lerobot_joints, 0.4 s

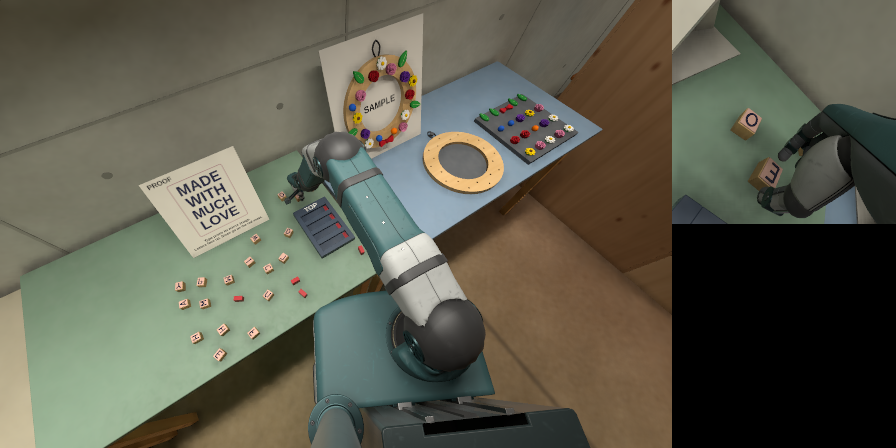R joints -23 76 75 -9 -5, 658 262 35, 2 -5 -100, 90 44 0, 22, tips 15 22 124, 15 73 125, 6 44 74. Torso joints 831. Base. Camera 6 168 945, 48 -4 -87, -8 -100 0
{"j1.pos": -22.5, "j2.pos": 76.4, "j3.pos": 75.3, "j4.pos": -8.5, "j5.pos": -4.6, "grip.pos": 23, "thumb_x.pos": 15.2, "thumb_y.pos": 21.5, "thumb_z.pos": 124.4, "index_x.pos": 15.3, "index_y.pos": 73.1, "index_z.pos": 125.1, "middle_x.pos": 6.1, "middle_y.pos": 43.6, "middle_z.pos": 73.7, "t1.pos": 831.2, "forward.pos": 0.0, "left.pos": 0.0, "turn_left.pos": 0.0}

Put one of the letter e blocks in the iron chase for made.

{"j1.pos": -22.7, "j2.pos": 77.6, "j3.pos": 74.1, "j4.pos": -8.7, "j5.pos": -4.5, "grip.pos": 13, "thumb_x.pos": 15.3, "thumb_y.pos": 28.4, "thumb_z.pos": 124.4, "index_x.pos": 15.4, "index_y.pos": 67.8, "index_z.pos": 125.1, "middle_x.pos": 5.9, "middle_y.pos": 43.8, "middle_z.pos": 73.8, "t1.pos": 831.3, "forward.pos": 0.0, "left.pos": 0.0, "turn_left.pos": 0.0}
